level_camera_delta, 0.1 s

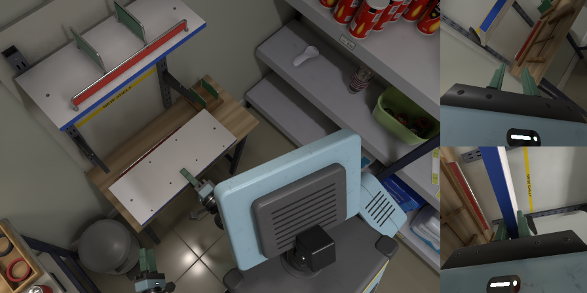R -52 1172 376, -71 2 71, -2 -100 1, 16. L -172 1264 122, -22 8 97, 46 89 3, 35. Base. Camera 1417, 6 92 38, 100 -6 0

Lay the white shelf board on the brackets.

R500446499501500502484 L500500500 B500500500
